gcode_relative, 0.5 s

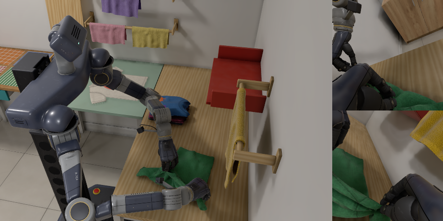R 591 -188 908, 18 25 -95, 55 77 31, 0, tips 16 43 125, 22 55 126, 3 51 125, -13 47 121, -28 49 109. L 432 -72 901, 1 -4 -100, -37 93 -4, 0, tips 16 -36 125, 21 -50 125, 8 -49 127, -13 -47 122, -28 -49 109. Base. Camera 591 -945 1982, -13 75 -64, 99 17 0

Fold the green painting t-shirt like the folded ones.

T1 G91 G1 X18.3 Y-15.6 Z-29.6 A1.1 B-0.6 C-1.6 S0.0
T2 G91 G1 X27.1 Y-5.3 Z-42.1 A1.4 B0.7 C-2.8 S0.0
